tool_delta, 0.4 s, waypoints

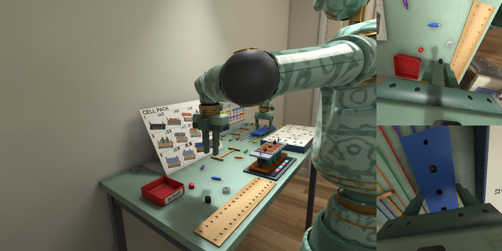R 490 361 1348, 0 100 0, 71 0 -70, 80. L 63 233 637, 0 100 0, 75 0 -66, 24. Base. Camera 388, -1 22 97, 100 5 0

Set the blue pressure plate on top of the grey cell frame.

R491505470500500500490 L500500500
